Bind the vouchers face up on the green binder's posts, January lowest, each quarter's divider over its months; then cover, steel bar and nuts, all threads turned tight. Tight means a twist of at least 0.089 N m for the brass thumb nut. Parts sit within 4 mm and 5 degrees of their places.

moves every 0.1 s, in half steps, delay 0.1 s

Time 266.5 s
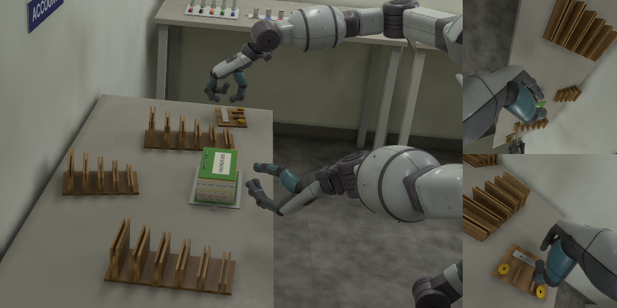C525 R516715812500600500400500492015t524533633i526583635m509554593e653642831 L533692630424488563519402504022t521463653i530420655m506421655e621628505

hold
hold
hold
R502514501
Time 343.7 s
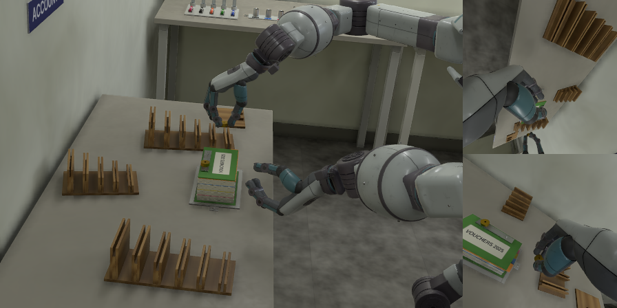C525 R512695720499600500400499504014t521540653i534573655m509575654e607637808 L533692630424488563519402504022t521463653i530420655m506421655e620627505

R460512398500502500500t503512497m499494497
R465516416500502500500e431510431
R474516440
R486510468500500500500
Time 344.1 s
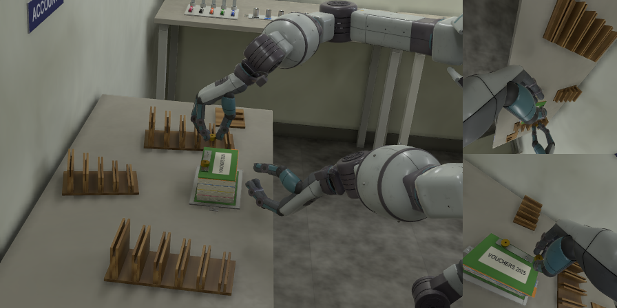C525 R505697701500600500400500506014t522540653i534573655m508574654e593640795 L533692630423488563519402504022t521463653i530420655m506421655e620627505

R498506486
hold
hold
hold
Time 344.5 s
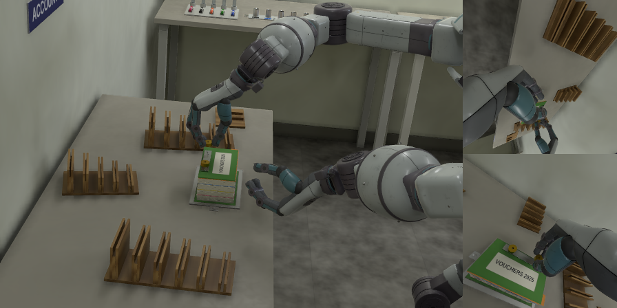C525 R504698698500600500400500506014t523540653i534573655m508574654e592640794 L533692630424488563519402504022t521463653i530420655m506421655e621627505

R499504502
R499510502
R500516503t500512497i498492497m500495498
R500520503500502500500
